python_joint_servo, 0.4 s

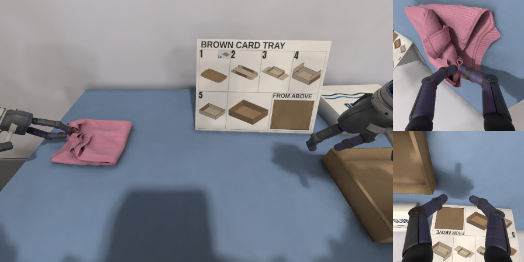R joints 145 47 -118 130 -75 19 78, 369 -299 941, 26 1 -97, -2 100 0, 43, tips 0 -30 146, 0 30 147. L joints 107 60 -123 61 -42 54 24, 502 421 841, 29 -65 -70, 6 74 -67, 0, tips 0 8 143, 0 -8 143. Torso joints 373. Base. Head 0 45. Camera 117 1 1244, 70 0 -71, 0 -100 0
right.servo_j([2.538, 0.825, -2.053, 2.264, -1.301, 0.326, 1.365])
right.gripper.move(0.043)
right.move_thumb(0.000, -0.030, 0.146)
right.move_index(0.000, 0.030, 0.147)
left.servo_j([1.869, 1.048, -2.145, 1.067, -0.729, 0.948, 0.426])
left.gripper.move(0.000)
left.move_thumb(0.000, 0.008, 0.143)
left.move_index(0.000, -0.008, 0.143)
torso.move(0.373)
base.move(0.000, 0.000, 0.000)
head.move(0.002, 0.786)

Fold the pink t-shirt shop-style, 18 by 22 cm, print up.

right.move_index(0.000, 0.029, 0.147)
left.servo_j([1.884, 1.044, -2.155, 1.056, -0.740, 0.961, 0.420])
left.gripper.move(0.024)
left.move_thumb(0.000, 0.021, 0.147)
left.move_index(0.000, -0.021, 0.147)
